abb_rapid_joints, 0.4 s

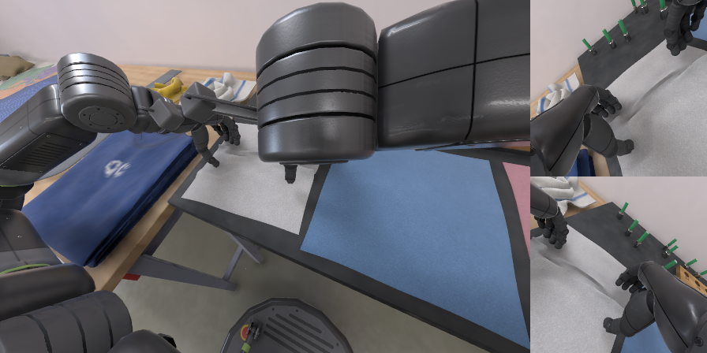R joints 136 5 -88 111 -104 86 -77, 451 114 39, 1 11 -99, 99 13 3, 60, tips 15 9 124, 21 84 125, 4 84 125, -13 85 121, -27 86 109. L joints 134 85 -90 135 86 -73 45, 452 283 16, 1 -11 -99, -99 15 -2, 57, tips 15 -11 125, 21 -83 125, 4 -83 125, -13 -83 122, -28 -85 110. Torso joints 76. Base. Head 26 36. Camera 248 40 295, 48 35 -80, 41 -90 -15
T_ROB_R: MoveAbsJ [136.4,5.4,-88.0,111.1,-103.8,85.9,-77.0], vmax, fine, tool0;
T_ROB_R: g_MoveTo 60.1;
T_ROB_R: Set_thumb [14.6,9.2,124.0];
T_ROB_R: Set_index [20.8,84.4,125.5];
T_ROB_R: Set_middle [4.2,84.3,125.2];
T_ROB_R: Set_ring [-12.7,85.2,121.4];
T_ROB_R: Set_little [-27.1,86.4,108.9];
T_ROB_L: MoveAbsJ [133.9,85.4,-89.7,134.7,85.8,-73.3,45.5], vmax, fine, tool0;
T_ROB_L: g_MoveTo 56.8;
T_ROB_L: Set_thumb [15.1,-11.4,125.0];
T_ROB_L: Set_index [20.7,-83.1,125.2];
T_ROB_L: Set_middle [3.9,-83.3,125.0];
T_ROB_L: Set_ring [-12.7,-83.3,121.7];
T_ROB_L: Set_little [-27.8,-85.3,109.6];
Set_torso [76.0];
Set_base [0.0,0.0,0.0];
Set_head [25.8,35.6];

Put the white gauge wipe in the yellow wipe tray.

T_ROB_R: MoveAbsJ [136.0,5.5,-88.5,111.5,-104.4,85.7,-76.6], vmax, fine, tool0;
T_ROB_R: g_MoveTo 59.8;
T_ROB_R: Set_thumb [14.7,9.3,124.0];
T_ROB_R: Set_index [20.9,83.7,125.5];
T_ROB_R: Set_middle [4.2,84.4,125.1];
T_ROB_R: Set_ring [-12.2,84.5,121.6];
T_ROB_R: Set_little [-27.0,86.6,108.9];
T_ROB_L: MoveAbsJ [133.9,85.5,-89.7,134.7,85.7,-73.1,45.5], vmax, fine, tool0;
T_ROB_L: g_MoveTo 55.6;
T_ROB_L: Set_thumb [15.2,-12.1,125.2];
T_ROB_L: Set_index [20.8,-83.0,124.8];
T_ROB_L: Set_middle [3.9,-83.6,124.9];
T_ROB_L: Set_ring [-12.7,-83.5,121.7];
T_ROB_L: Set_little [-27.1,-84.9,109.6];
